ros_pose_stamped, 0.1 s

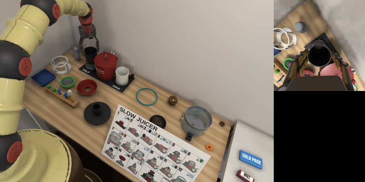R 782 203 141, 0 0 -100, 75 -66 0, 83. Base. Camera 8 -369 904, 61 17 -78, 37 -92 9
pose: {position: {x: 0.7823, y: 0.2030, z: 0.1406}, orientation: {x: 0.911, y: 0.412, z: 0.000, w: 0.001}}
gripper: {position: 0.0827}
base: {forward: 0.0000, left: 0.0000, turn_left: 0.000}

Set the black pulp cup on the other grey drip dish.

pose: {position: {x: 0.7815, y: 0.2031, z: 0.1300}, orientation: {x: 0.911, y: 0.412, z: 0.002, w: 0.001}}
gripper: {position: 0.0732}
base: {forward: 0.0003, left: 0.0001, turn_left: 0.000}
